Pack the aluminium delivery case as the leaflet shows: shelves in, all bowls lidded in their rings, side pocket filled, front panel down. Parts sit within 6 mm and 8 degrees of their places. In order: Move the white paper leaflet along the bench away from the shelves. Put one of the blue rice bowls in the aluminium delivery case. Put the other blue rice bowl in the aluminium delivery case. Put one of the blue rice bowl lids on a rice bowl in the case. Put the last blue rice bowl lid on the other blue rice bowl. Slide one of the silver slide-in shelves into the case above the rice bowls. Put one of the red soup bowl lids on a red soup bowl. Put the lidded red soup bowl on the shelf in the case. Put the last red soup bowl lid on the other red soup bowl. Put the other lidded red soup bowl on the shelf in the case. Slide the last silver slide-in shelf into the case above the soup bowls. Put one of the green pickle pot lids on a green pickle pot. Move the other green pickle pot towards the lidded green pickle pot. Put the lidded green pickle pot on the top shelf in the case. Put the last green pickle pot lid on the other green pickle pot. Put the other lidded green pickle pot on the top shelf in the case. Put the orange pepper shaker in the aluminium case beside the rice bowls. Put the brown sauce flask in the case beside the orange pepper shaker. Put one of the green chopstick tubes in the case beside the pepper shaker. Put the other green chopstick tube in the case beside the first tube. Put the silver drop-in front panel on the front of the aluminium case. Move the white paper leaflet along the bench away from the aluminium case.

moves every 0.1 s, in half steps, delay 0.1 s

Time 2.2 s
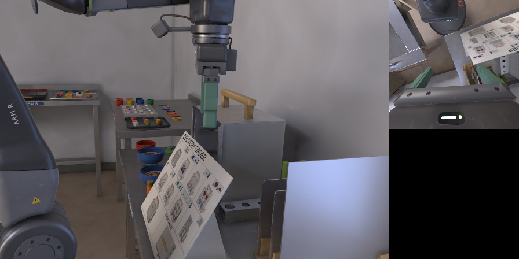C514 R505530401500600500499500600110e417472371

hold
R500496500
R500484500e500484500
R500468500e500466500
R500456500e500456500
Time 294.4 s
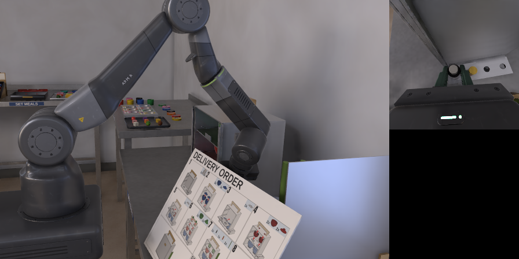C514 R530607503490577563599500516028e492478464

hold
R498500499
R498502499
R498504499
R496504499
R496506499
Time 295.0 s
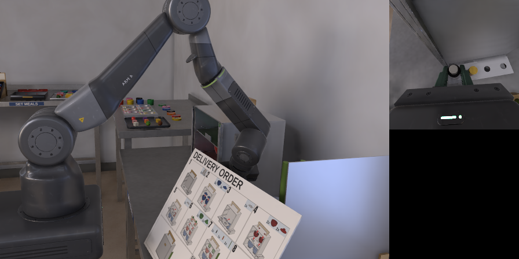C514 R530608503490577563599500517028e492479465

R498508499
R498508499
R498508499
R498510499
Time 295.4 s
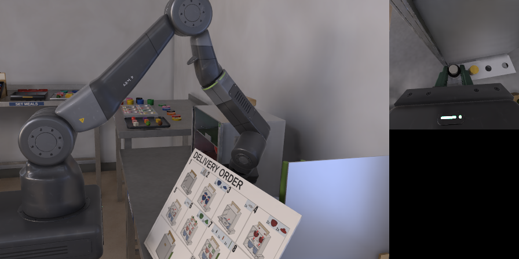C514 R530610503490577563599500516028e493480465

R498510499
R498508499
R498508499
R500508500
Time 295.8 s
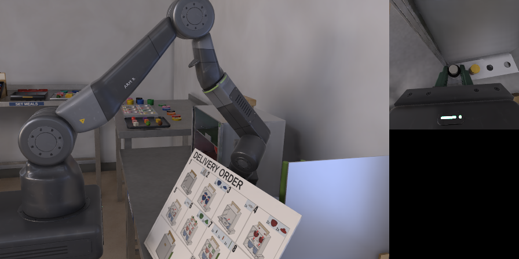C514 R530612503490577563599500516028e495481465

R500508500
R498510499
R498510499
R498508499
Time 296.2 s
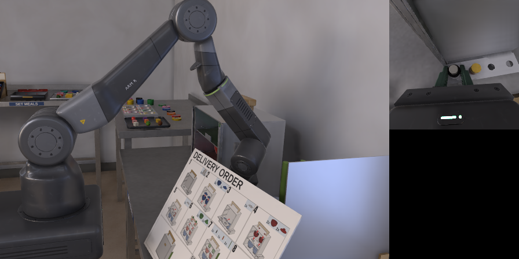C514 R530614503490577563599500516028e496483465

R498508499
R498508499
R498510499
R498510499
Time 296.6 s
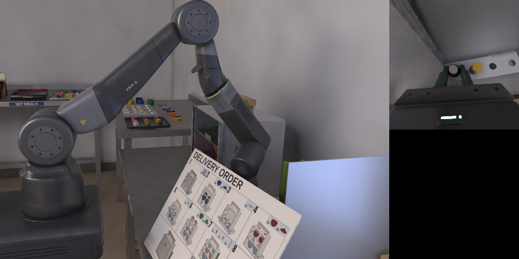C514 R530617503490577563599500517028e497485465

R500508500
R500506500
R498502499
hold
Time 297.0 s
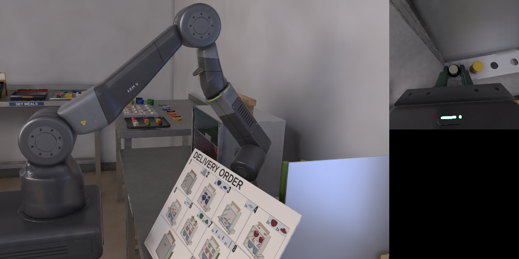C514 R530619503490577563599500516028e499486466

hold
R498498499500500500513
hold
hold
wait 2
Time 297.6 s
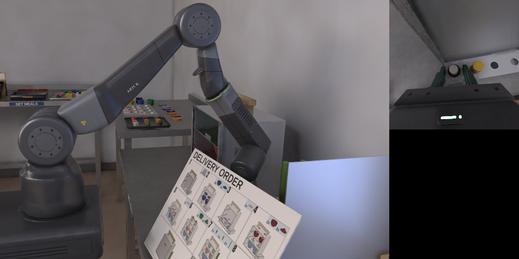C514 R530618502490577563599500516041e499486466

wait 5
R497500501
hold
hold
hold
R500484489
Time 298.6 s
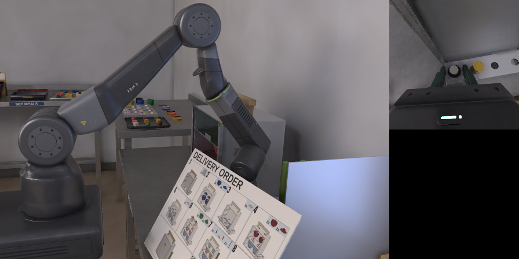C514 R530619503490577563599500516041e499487466

R502470477
R503462469
R504462467
R509460469502506501500
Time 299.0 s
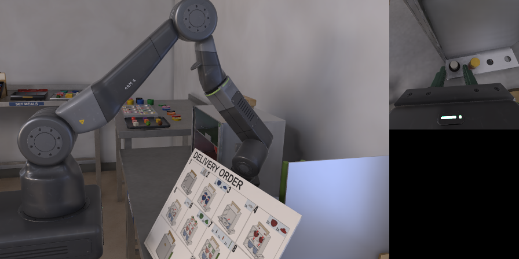C514 R530613498490577563599500516041e496483463

R516458470504510500500
R525450469509516499500
R530448466511520498500
R531450469511520498500
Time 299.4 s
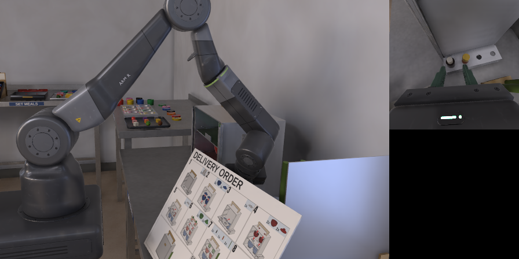C514 R535603491496574568600499507041e492477456

R528456472511518498500
R527458474511518498500
R525456473511518498500
R528452472511520498500
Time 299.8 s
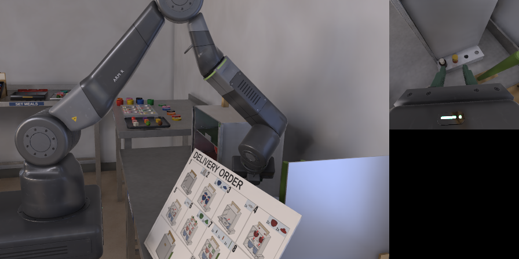C514 R542593485507568573600497493041e489473449

R531450469511522498500
R531450469511520498500
R528454470511518498500
R528454472511520498500
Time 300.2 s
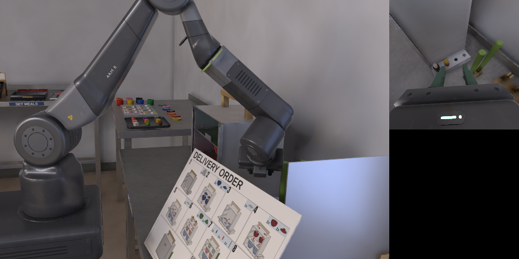C514 R548583478520561577597497477041e485469443

R528452470511520498500
R528452470511520498500
R528454470511518498500
R525458473510516497500
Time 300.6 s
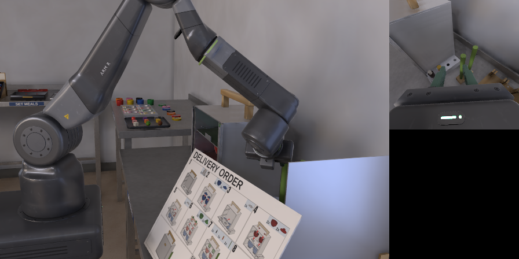C514 R555573471532554578593499463041e480466438

R518466479507514498500
R509480488504508500500
hold
hold
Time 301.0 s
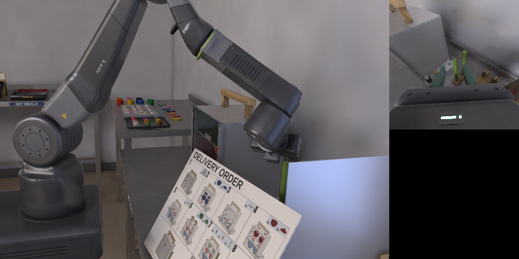C514 R559567467538550578590500456041e478464436

hold
R497498501
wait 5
R497498503
hold
hold
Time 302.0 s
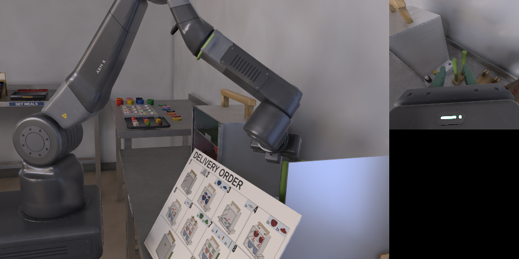C514 R559567467538550578590500456041e478464436

hold
R504512512
R510526525
R515534533
R515536535
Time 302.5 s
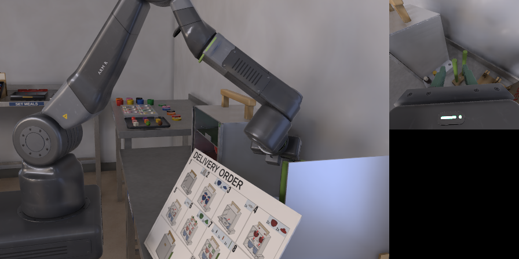C514 R560570470538550578590500456041e480466437

R515536540500502500500
R515534540
R516528536
R514522531
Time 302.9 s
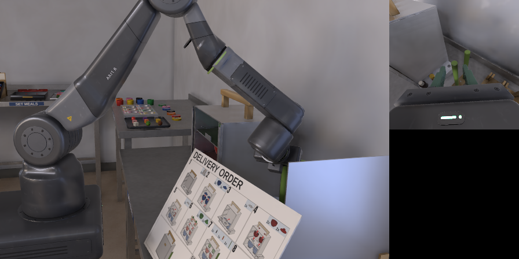C514 R564578478539550577589500455041e487471440

R509518522
R504512517
R503506510
hold
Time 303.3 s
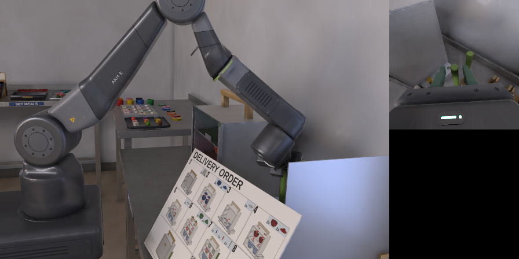C514 R567582484539550577589500455041e490474443

hold
hold
hold
R497498501500500500460
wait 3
R498498499
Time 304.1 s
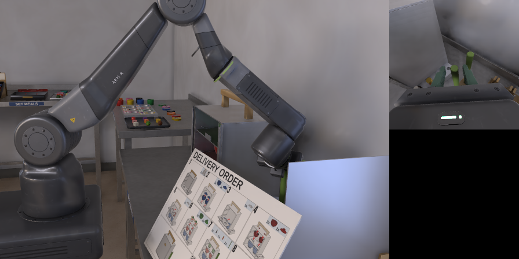C514 R567583484539550577589500455033e491475443

hold
hold
hold
R497484501
R497468501
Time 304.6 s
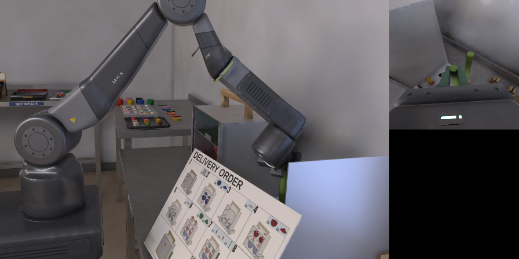C514 R567583484539550577589500455016e491475443

R497456501
R497452507501498498500
R493456529499490497500
R489464553500482500500
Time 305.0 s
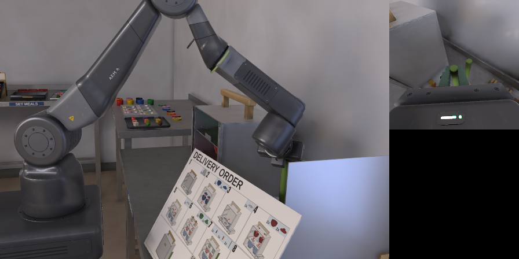C514 R567575484539550578589500455016e486470444

R483472568500474500500
R480480570500472500500
R479490561500474500500
R479498550500476500500
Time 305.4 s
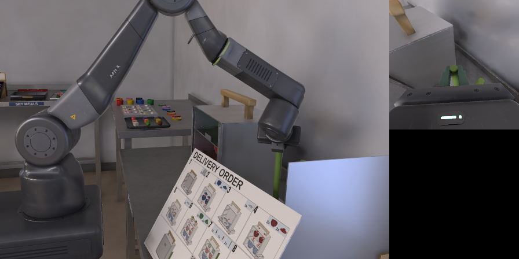C514 R564568498525550583596500471016e485469450

R478506543500478500500
R475510538500480500500
R475510531501482498500
R480508525501484498500
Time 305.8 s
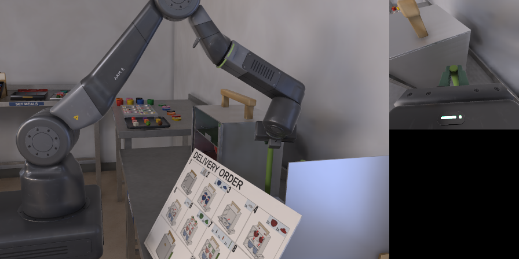C514 R559570508510550586599500488016e487472455

R486504514
hold
hold
hold
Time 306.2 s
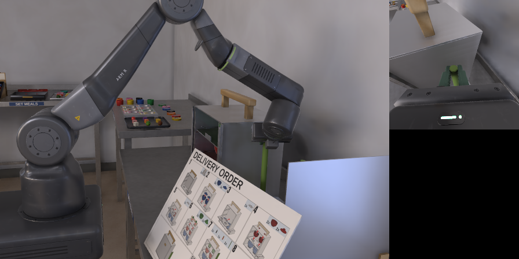C514 R557571511505550586600499495016e488473456

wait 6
R498498499
hold
hold
R498500499
R498502499
R498504499
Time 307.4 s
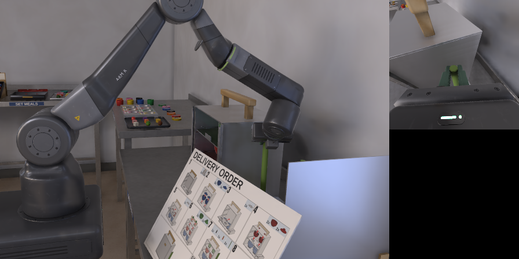C514 R557571511505550586600499495016e488473456

R497506501
R496506500
R496508500
R498508499
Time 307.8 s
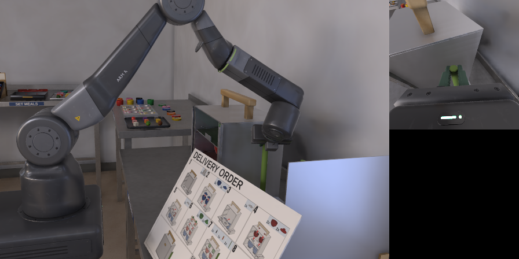C514 R556573511505550586600499495016e489474456

R500510500
R498510499
R498510499500500500500
R498508499
